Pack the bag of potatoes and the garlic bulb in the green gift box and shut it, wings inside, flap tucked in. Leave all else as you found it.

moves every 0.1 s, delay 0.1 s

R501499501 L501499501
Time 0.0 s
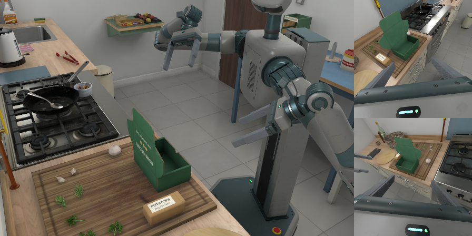C531 R503620555476564427424535555128e486625666 L553638462427562527534500594128e651664435

B499503505
B497511517
B494521535
B491531551
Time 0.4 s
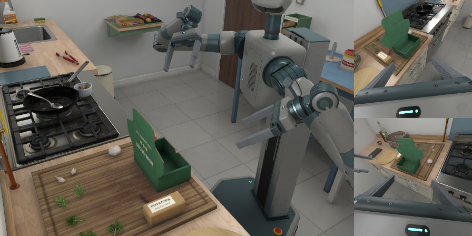C531 R505620551478563426423535553128e486625662 L557638459426563524531500595128e655664435

B488538562
B486542568
B486542569
L501498503 B487539565
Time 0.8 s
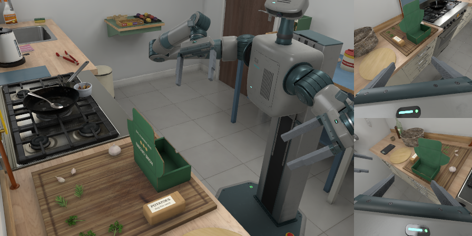C531 R522620515492564424414535538128e482625625 L590638434423563511514499599128e687665430

B489533556
B492525543
B496515526
hold
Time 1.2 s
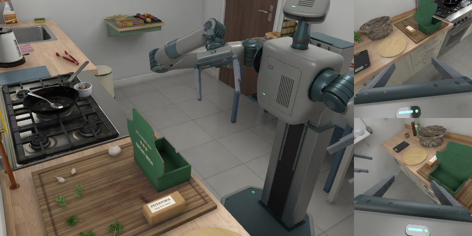C531 R540620489503564423410535525128e484625590 L619638420422562500499499600128e718664430

hold
hold
hold
hold
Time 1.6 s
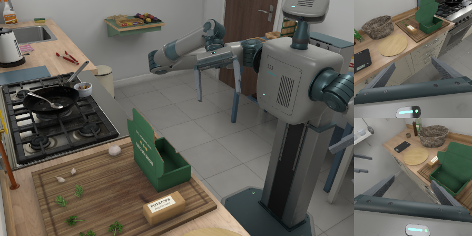C531 R540620490504564423410535524128e484625586 L619638420422563499498500600128e721664430

hold
hold
hold
R490502504501501501460 L493506500499501502460
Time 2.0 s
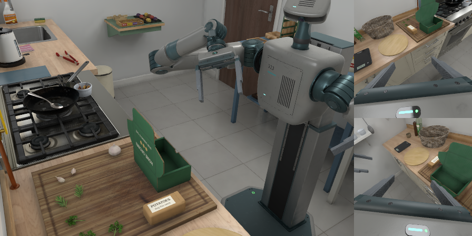C531 R540620489504564423410535525128e485625586 L620638420422562499498499600128e722664430

R479506506502501502460 L486516497499501505460
R463512508504502503460 L474527494499501508469
R450516511505503504500 L464534493499501510500
R442517513506504504500 L454536494499501510500
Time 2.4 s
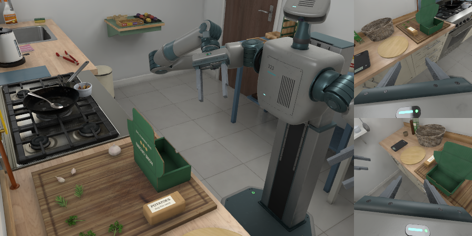C531 R530624491500567426409531528077e484628593 L612646418417556500500500600086e720673435

R438519515506504504500 L448534494500501510500
R438519515506504505500 L443529495501499509500
R437519514506504505500 L440523497502498508500
R438519514506505505500 L438515500503496505500
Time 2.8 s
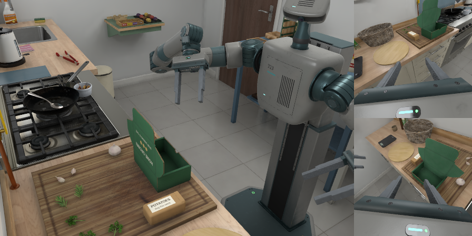C531 R511630495495572430409525533077e484631602 L596656416412548501500499600086e715680437

R437519514506505505500 L436508502504495503500
R438519515507505505500 L436501504505493500500e462478450
R438519515507504505500 L437495505506493498500e460462442
R443517514506504505500 L446492506505493497500e462453443
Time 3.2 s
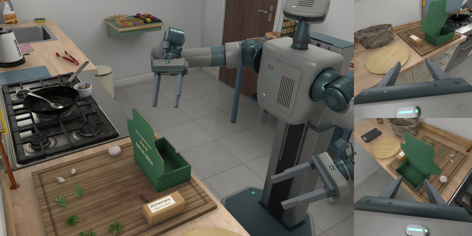C531 R490636499487576437410518539077e485633610 L574660417411546498494493600086e704679426

R448515513505504505500 L455490506504493496500e465446447
R454514511504503504500 L463491506504494496500e467447455
R458512510504503504500 L469490504503494496500e465456463
R459511510504503504500 L472491503503495496500e459476473
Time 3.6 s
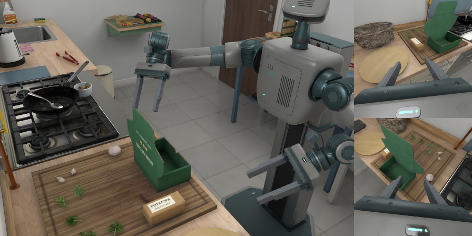C531 R471642503482579442411511543077e485633614 L558657419414551494487489598086e692662408

R461511509504503504500 L473491503503495496500
R461511509504503503500 L471491504503495495500
R462511509504503503500 L469490506502494494500
R464510509504503503500 L465489506502493493500
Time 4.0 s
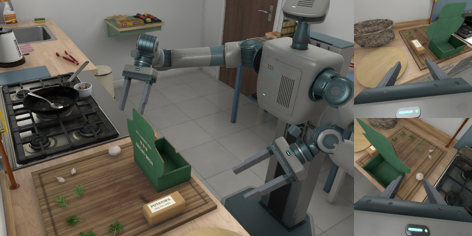C531 R458646506477582447412505547077e485634615 L548655420417556491480486597086e676658400

R469508508503502503500 L460488508502492492500
R475506507502502503500 L455487508503491490500
R484504505 L450487509502490488500
L445487510501489486500e396476508
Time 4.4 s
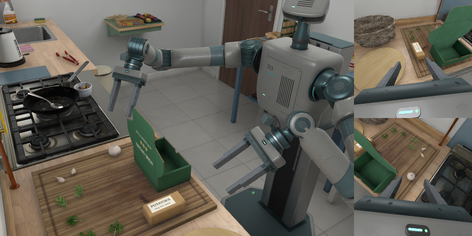C531 R447649509473583451413501549077e485633615 L533651422425564485469486594086e646660398

L444490510499488485500e407458508
L446493509497488484500e420443508
L456496506496489486500e440443507
L467499503496491490500e457455508
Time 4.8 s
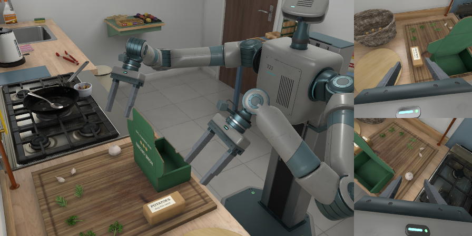C531 R445650509472583451413500549077e485633615 L514649425441577475455494589086e613648401

L481500501498495494500e475472506
hold
hold
L501500500
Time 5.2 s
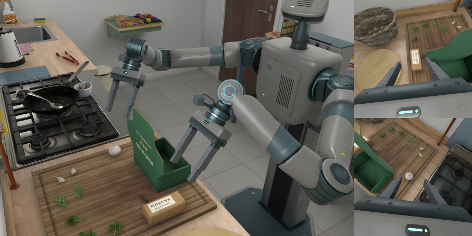C531 R446650509472583451413500549077e485633615 L507649426449580469449501586086e602636403

L501499500500500501500
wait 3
R502498500
L503499500
hold
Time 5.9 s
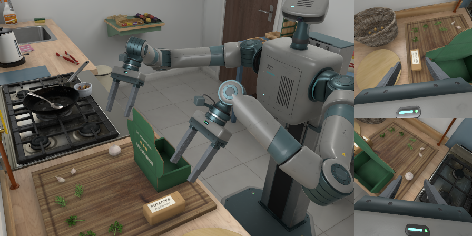C531 R446650509472583451413500549077e485633615 L507649426448580469449500586086e602636403

R502498500
hold
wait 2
R501500501 L501500501
R501506501e500506497 L501506501e498507501
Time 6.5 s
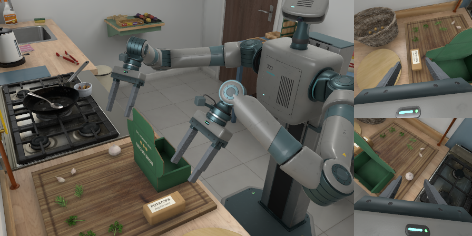C531 R446650509472583451413500549077e485633615 L507649425448580469449500586086e602636403

R501515501e500514498 L501515501e498516501
R501525500e500523498 L501525500e499525501
R501530500e500528498 L500530500e500530501
R501528500500500500500e500528497 L501528500e500528501
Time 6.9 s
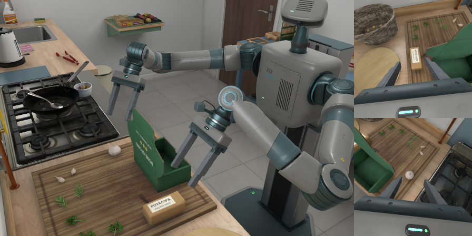C531 R446657509472583451413500549077e485640615 L507656425448580469449500586086e603643403

R502524500e500525497 L501524500e499525501
R502520500e499522497 L502520500e499522500
R502514500e499519496 L501514500e497519501
L501507501
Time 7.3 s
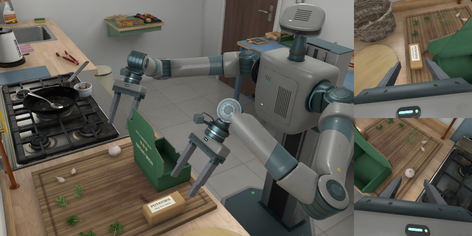C531 R446665509472583451413500549077e485646615 L507664425448580469449500586086e603649403

hold
R501499501
hold
hold
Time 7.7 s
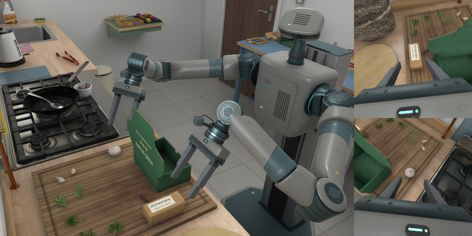C531 R446666509472583451413500549077e485649615 L507665426448580469449500586086e602652403

hold
R500506491 L495508499e499498500
R500514482 L488516498500501500500e499497500
R499523473501501500500 L482525496e500502500
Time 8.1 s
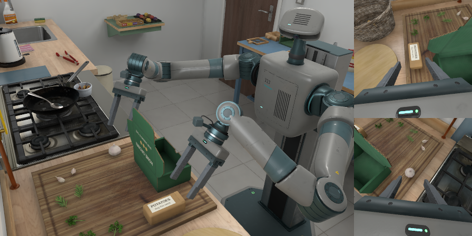C531 R446668507473583451413500549077e485650613 L506667425448580469449500586086e602651403

R497528471 L480529494
R495531473 L481530493
R494531478 L483529492
R493528484 L486525492
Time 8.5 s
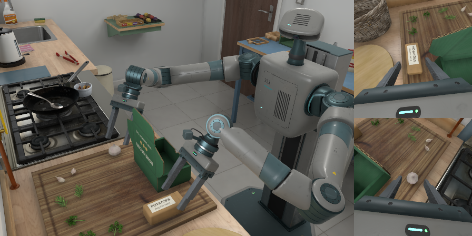C531 R444678497472583452414500550077e485654605 L498678423448580470450500586086e601655404

R495523487 L488520493
R496514493 L493513496
R499506496
hold
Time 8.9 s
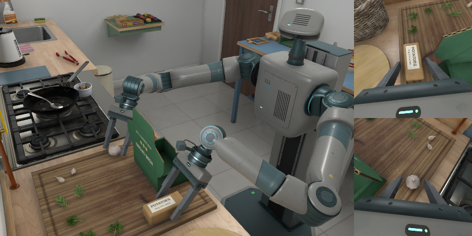C531 R442685494472583452413500550077e486657602 L495683421448580470450500586086e601658405

R501499500500500500466 L501499501500500500462
R501499501
hold
hold
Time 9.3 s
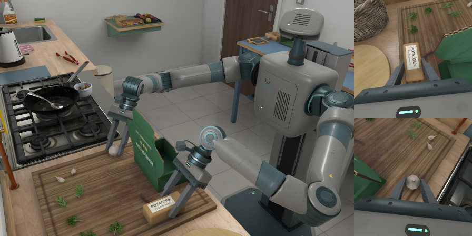C531 R442685494472583452413500550048e486657602 L495683421448580470450500586055e601658405

R501497501 L502498500
R503491504499500501495 L507492497
R504482508 L514485494
R507470514 L523474491500501500500
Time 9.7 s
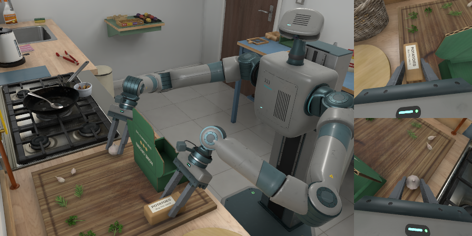C531 R442683495472583452414500550048e486657603 L497682420448580470450500586052e602657404

R511462517500501500500 L530467492500503500500
R520461518501503499500 L532463500500507500500
R530464515501505499500 L531463510500512500500
R541470512500508499500 L527465522500517500500
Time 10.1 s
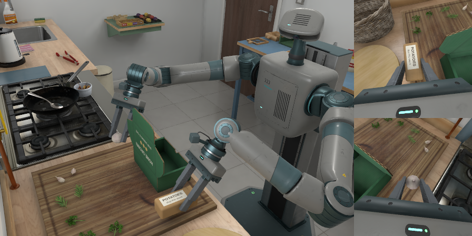C531 R448670500471583453415500553048e485651607 L507671419446580473456500590052e610652399

R548476509500510500500 L523470528500519500500
R551481507500511500500 L517475528500518500500
R549484506501510500500 L513481523500514500500
R539487504500508499500 L508488514500509500500
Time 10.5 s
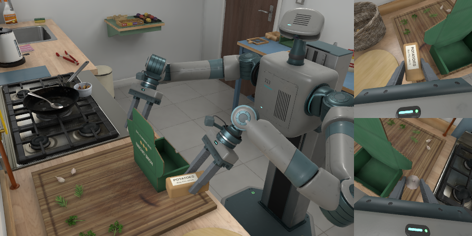C531 R464663503464583456422500563048e484648607 L513662428442580485475500597052e615648397

R529491503500506499500
R517495502 L501498503
hold
hold
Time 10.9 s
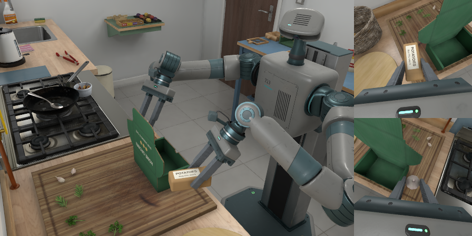C531 R472661503463583458426500567048e484646604 L514661429441580487479500598052e615647397

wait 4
L501498502
hold
hold
R506499491500502500500
R511500480500505500500
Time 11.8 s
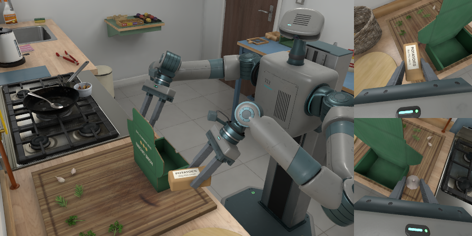C531 R472661503463583458426500567048e484646604 L514661430442580487479500598052e615647397

R519501464500508500500e501489455
R524501453500511501500e502479447
R528501446500512501500e505467440
R529501444500513501500e509469436
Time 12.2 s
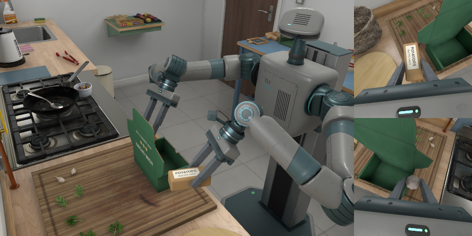C531 R476661493460583462431500573048e484643592 L514660430442580487479500598052e615647397

R529501444500512500500e514467435
R528503445499512500500e518476436
R522512448499511500500
R514523455499509500500
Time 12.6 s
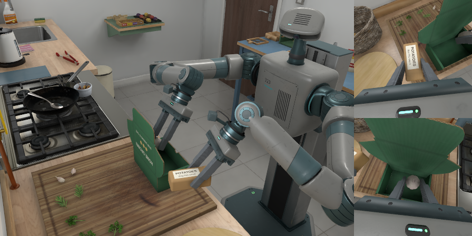C531 R486662473454583469443499582048e488631570 L514660430441580487479500598052e615647397

R503533465
R495538477
R492536487 L500498502
R493530494
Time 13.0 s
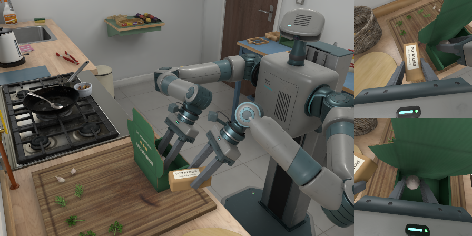C531 R488672459452583473450499587048e493635556 L514661429441580487479500598052e615647397

R496524497
R497520499
R498513500
R499506501500500500510
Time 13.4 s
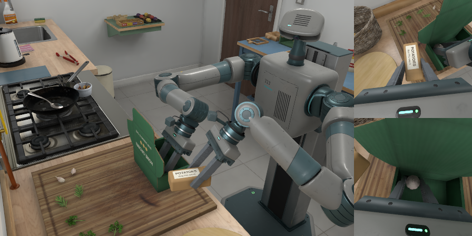C531 R486682457452583472450500586048e493641555 L514661430441580487479500598052e615647397

R500500501500500500508
hold
hold
R501497502
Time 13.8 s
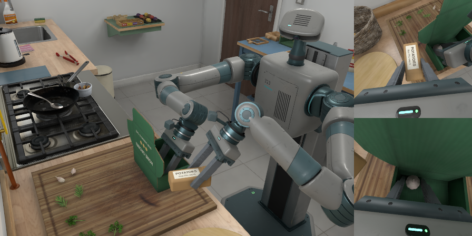C531 R486684456452583472450500586056e494642555 L514661429441580487479500598052e615647397

R504489504
R508477507 L500498503500501500500
R512463511 L500498508500505500500
R514455516500498500500 L499498514500511501500
